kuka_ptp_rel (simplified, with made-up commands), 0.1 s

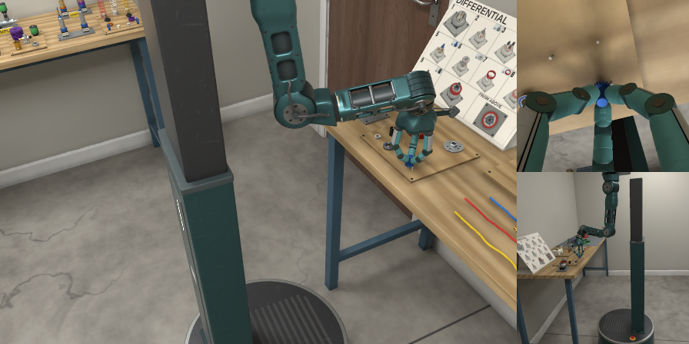R joints 20 0 101 36 -84 116, 411 -52 36, 0 0 -100, -69 -72 0, 7, tips 0 -13 152, 10 6 152, -10 6 152. Torso joints 825. Base. Camera -255 -895 830, 23 75 -63, 94 -35 -6

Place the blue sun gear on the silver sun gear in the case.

PTP_REL {A1 -1.07, A2 -0.03, A3 1.57, A4 -0.39, A5 -0.64, A6 1.74}
GRIP(0.0)
